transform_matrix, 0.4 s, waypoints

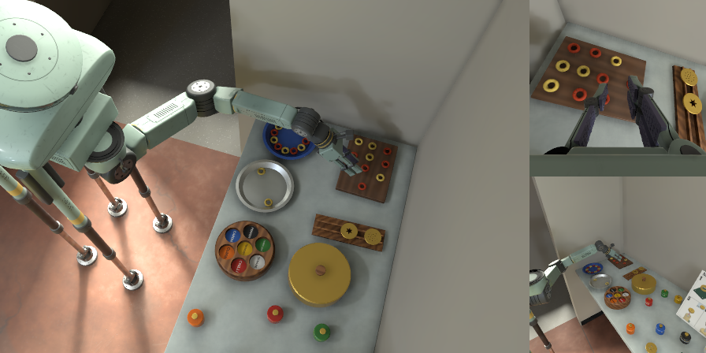R 868 346 82, 69 9 -71, 30 -94 17, 33. Base. Camera 883 -435 1473, -17 41 -90, 92 39 1
matrix: 0.655 0.297 0.695 0.868 0.331 -0.939 0.090 0.346 0.679 0.171 -0.714 0.082; gripper: 0.033
base: 0.000 0.000 0.000

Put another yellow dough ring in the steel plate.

matrix: 0.564 0.442 0.698 0.946 0.467 -0.867 0.172 0.373 0.681 0.229 -0.695 0.066
